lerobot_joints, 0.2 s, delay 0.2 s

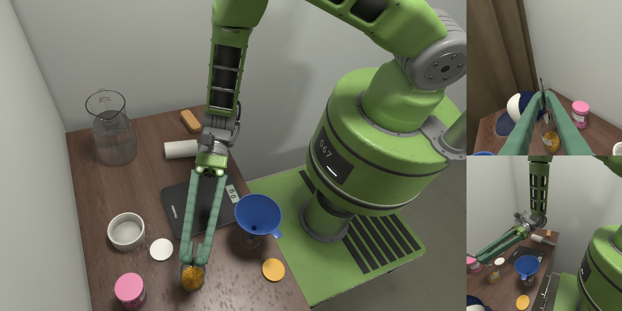R joints 18 60 119 102 74 1, 631 137 183, 48 83 -27, 87 -50 0, 4. Torso joints 115. Camera 721 376 836, -32 -54 -78, -92 39 11
{"j1.pos": 17.6, "j2.pos": 59.9, "j3.pos": 119.0, "j4.pos": 102.1, "j5.pos": 73.9, "j6.pos": 1.3, "grip.pos": 3, "t1.pos": 114.8}

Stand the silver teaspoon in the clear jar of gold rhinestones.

{"j1.pos": 16.5, "j2.pos": 63.7, "j3.pos": 117.1, "j4.pos": 103.8, "j5.pos": 71.4, "j6.pos": -0.8, "grip.pos": 0, "t1.pos": 114.7}
